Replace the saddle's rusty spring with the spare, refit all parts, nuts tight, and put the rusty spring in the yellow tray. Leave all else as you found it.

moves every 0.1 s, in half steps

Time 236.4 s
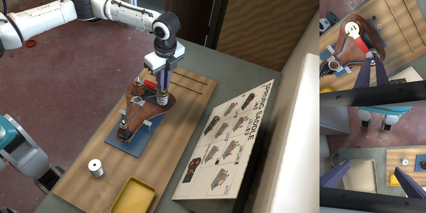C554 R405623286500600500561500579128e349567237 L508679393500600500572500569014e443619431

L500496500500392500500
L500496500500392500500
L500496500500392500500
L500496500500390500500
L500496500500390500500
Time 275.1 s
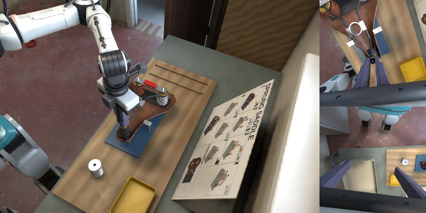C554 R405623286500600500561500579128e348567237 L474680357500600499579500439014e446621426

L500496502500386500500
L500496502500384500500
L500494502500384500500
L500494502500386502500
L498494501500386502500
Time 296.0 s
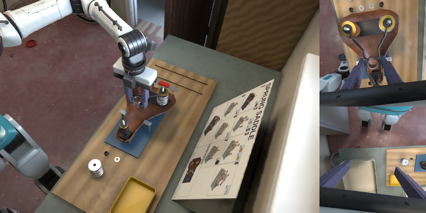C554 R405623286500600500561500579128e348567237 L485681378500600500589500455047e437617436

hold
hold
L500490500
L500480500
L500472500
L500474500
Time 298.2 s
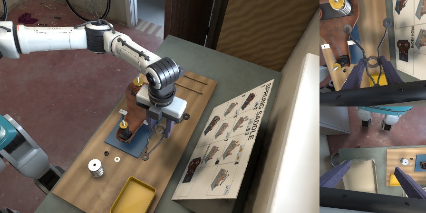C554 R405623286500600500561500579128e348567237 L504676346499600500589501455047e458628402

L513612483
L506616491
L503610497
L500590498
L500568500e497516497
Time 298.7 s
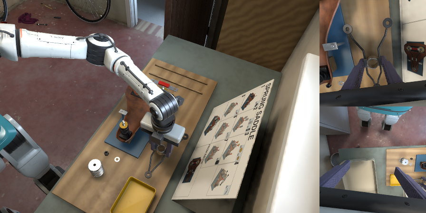C554 R405623286500600500561500579128e348567237 L506707343500600500589500455047e456639399

L500544502
L500528502500500500515
L500514502
L500504500
hold
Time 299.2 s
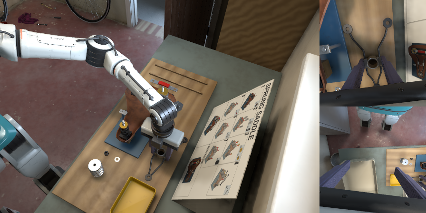C554 R405623286500600500561500579128e348567237 L506712344500600500589500455058e455640399

hold
hold
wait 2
L500492500
L500484500
L500470500
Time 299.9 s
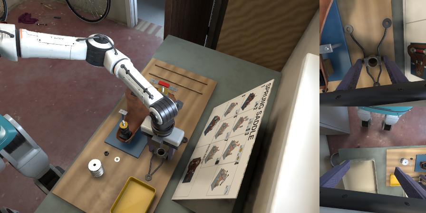C554 R405623286500600500561500579128e348567237 L506710344500600500589500455062e456640399

L500454500
L499428504
L498408510
L492398525
L486402540500500500480
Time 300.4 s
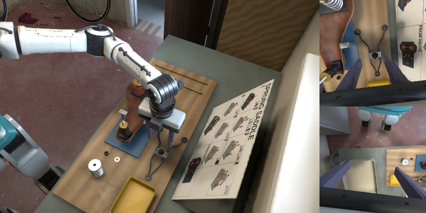C554 R405623286500600500561500579128e348567237 L505687347501600500589499455062e457633403

L479416561
L472432578
L466452593
L464472600
L464488604
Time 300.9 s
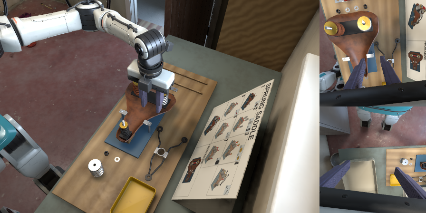C554 R405623286500600500561500579128e348567237 L497673371501600500589499455042e448624422

L464496604
L463500606
L462502604
L465504596
L471504583e436458542
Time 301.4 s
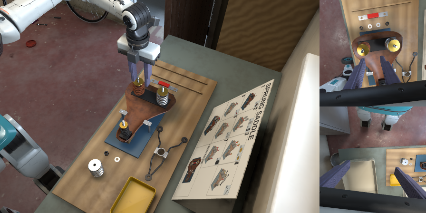C554 R405623286500600500561500579128e348567237 L487673398501600500589499455042e429609443

L479506561e454474526
L487506536
L494504517
hold
hold
hold
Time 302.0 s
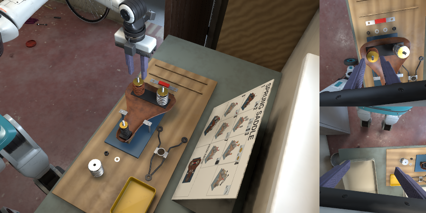C554 R405623286500600500561500579128e348567237 L484674405500600500589500455042e421605447

L500512500
L500524500
L500530500
L500532500
L500532500
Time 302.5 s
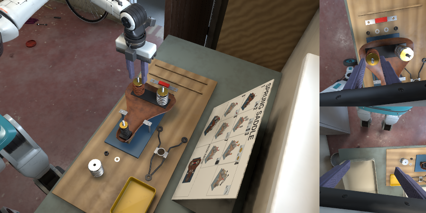C554 R405623286500600500561500579128e348567237 L484681405500600500589500455042e422605447

L500526500
L500514500
hold
L500500500
L500500500500500500488
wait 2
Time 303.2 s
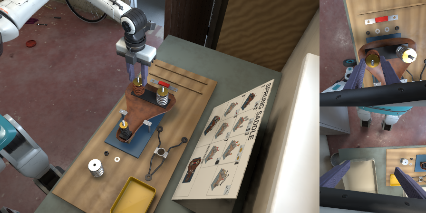C554 R405623286500600500561500579128e348567237 L484684405500600500589500455042e422605446

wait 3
L500500500500500500494
hold
hold
L500488500
L500474500
L500458500
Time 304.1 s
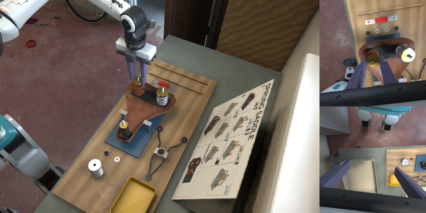C554 R405623286500600500561500579128e348567237 L484681405500600500589500455036e422605447

L505448503
L522452526
L543466552
L561482571
L570494583
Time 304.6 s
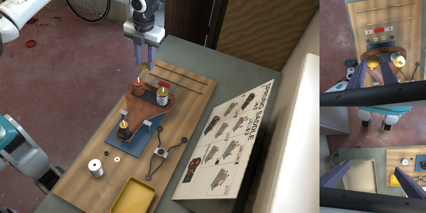C554 R405623286500600500561500579128e348567237 L493671415500600499589500455036e424606446

L573506586
L572520584
L564546574
L552572563
L539592549
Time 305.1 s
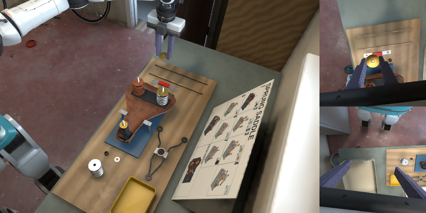C554 R405623286500600500561500579128e348567237 L510680436499600499589500455036e435615438

L529602534
L519608521
L513606514
L506588508
L503566503
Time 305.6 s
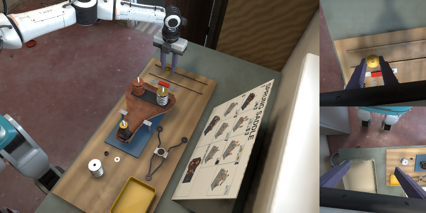C554 R405623286500600500561500579128e348567237 L514707441500600500589500455036e441625431

L502542500
L500526500500500500512
L500512500
L500504500
hold
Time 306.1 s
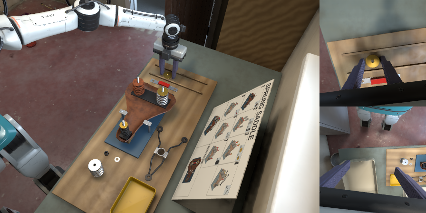C554 R405623286500600500561500579128e348567237 L514714441500600500589500455048e443628429

hold
hold
L500486500
L500470500
L499442498
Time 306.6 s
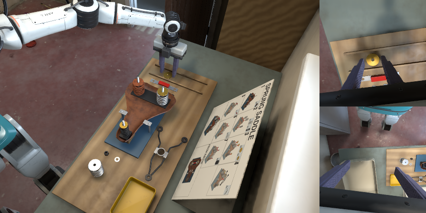C554 R405623286500600500561500579128e348567237 L514709442500600500589500455048e442627430

L497416495
L492398492
L486394482500500500512
L475398469
L462406455
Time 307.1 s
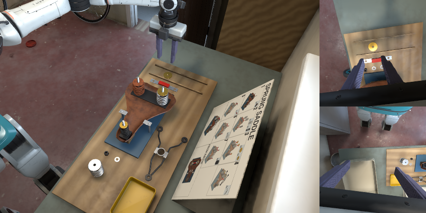C554 R405623286500600500561500579128e348567237 L510682436501600501589500455048e436616438

L449428440
L438452427e457468531
L428478416e458476527
L427494412
L430504417
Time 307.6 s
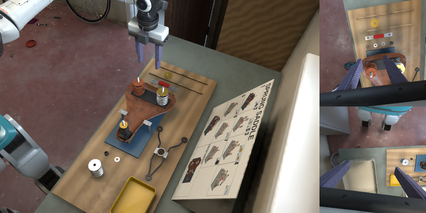C554 R405623286500600500561500579128e348567237 L493673415501600501589499455060e424607445

L438506427
L458508446
L475510467
L487508484
hold
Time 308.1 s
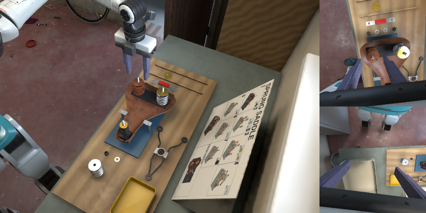C554 R405623286500600500561500579128e348567237 L484674405500600500589500455060e421605447

hold
hold
L500512498
L500524500
L500536500
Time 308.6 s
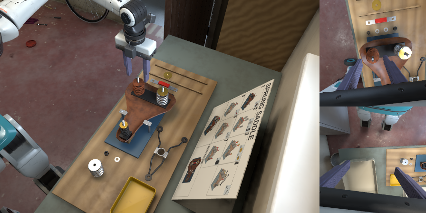C554 R405623286500600500561500579128e348567237 L484678405500600500589500455060e422605447

L502542500
L500546500
L500546500
L500538498
L500528500
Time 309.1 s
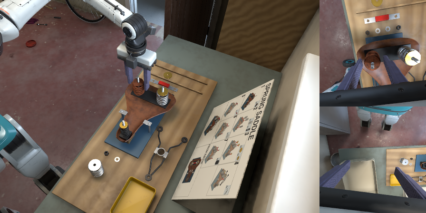C554 R405623286500600500561500579128e348567237 L484689405500600500589500455060e423606446

L500514500
L500504500
hold
L500500500500500500475
hold
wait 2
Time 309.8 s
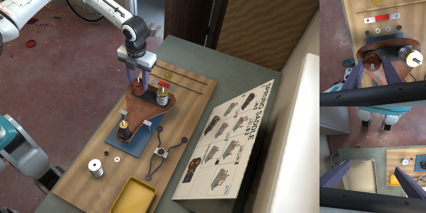C554 R405623286500600500561500579128e348567237 L484690405500600500589500455044e423606446

hold
hold
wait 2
L500486500
L500472500
L500454500
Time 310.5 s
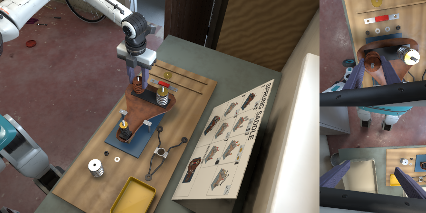C554 R405623286500600500561500579128e348567237 L484686405500600500589500455044e423605446

L500442500
L500436500
L500436500
L500438500
L500440494
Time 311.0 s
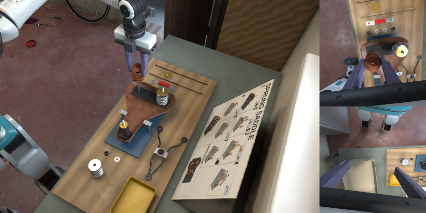C554 R405623286500600500561500579128e348567237 L484669405500600500589500455044e421604447

L500454459
L500470419
L500484393
L501492381
L500496376e582560428
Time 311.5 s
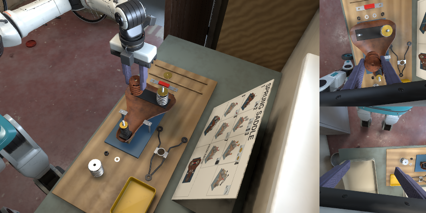C554 R405623286500600500561500579128e348567237 L484663380500600500589500455044e436615437

L499496374e577552414
L499496374e571538405
L499500374e561514406
L500502376e549492413
L500504376e543476412
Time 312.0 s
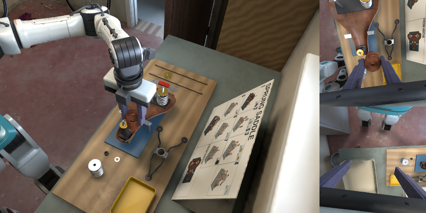C554 R405623286500600500561500579128e348567237 L484663346500600501589501455044e455622412

L498510376e535472412
L500518378e527484408
L501532383
L500548386
L499566397
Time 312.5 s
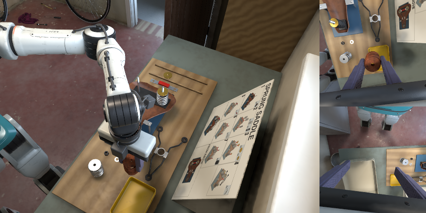C554 R405623286500600500561500579128e348567237 L484671313500600501589501455044e462620385

L499582413
L501596440
L501598463
L500578484
L499550496
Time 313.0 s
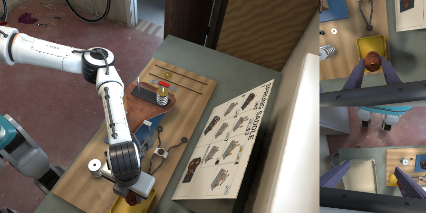C554 R405623286500600500561500579128e348567237 L484694301500600500589500455044e460630372

L500524502
hold
hold
hold
hold
L500510500
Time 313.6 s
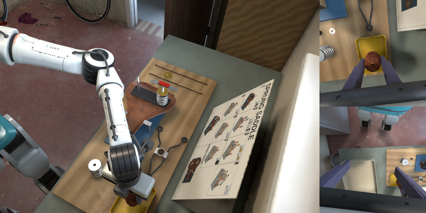C554 R405623286500600500561500579128e348567237 L484696301500600500589500455044e460631373

L500520500
L500530500e499508498
L500536500e498508500
L500532500
L500522500498500500516
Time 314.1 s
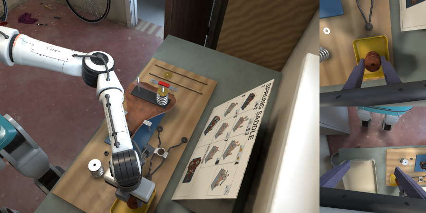C554 R405623286500600500561500579128e348567237 L484704301500600500589500455044e460634372

hold
L500502500500500500500
hold
hold
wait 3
L500492500
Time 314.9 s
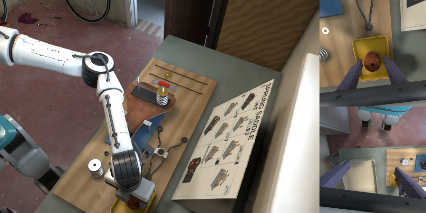C554 R405623286500600500561500579128e348567237 L484705301500600500589500455060e460634372

L500480500
L500464500
L495452505
L472456522
L448468545
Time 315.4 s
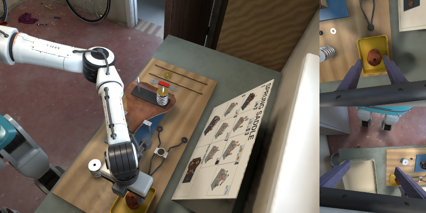C554 R405623286500600500561500579128e348567237 L482695303500600499589499455060e460631376

L430482559
L420492563e497498571
L418500564e493498568
L420504564e490498565
L428506558e488500555
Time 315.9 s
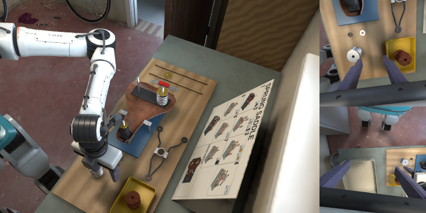C554 R405623286500600500561500579128e348567237 L461693320501600499589498455060e459630395

L438510550e488500547
L457512532
L475514518
L490510508
hold
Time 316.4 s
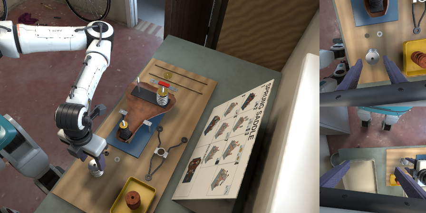C554 R405623286500600500561500579128e348567237 L451695328500600499589499455060e457631403

L500500500
hold
L500502500
L500510500
L500520500
L500532500
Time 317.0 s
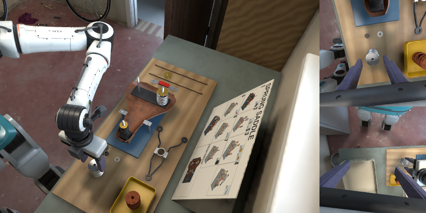C554 R405623286500600500561500579128e348567237 L451698328500600500589500455060e457632403

L500540500
L500536500
L500526500
hold
L500504502
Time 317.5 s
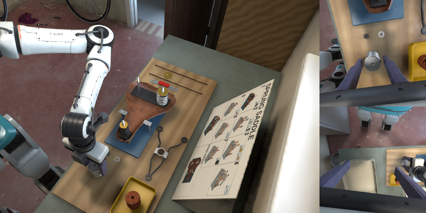C554 R405623286500600500561500579128e348567237 L451705328500600500589500455060e456635403

hold
L500500500500500500475
hold
hold
hold
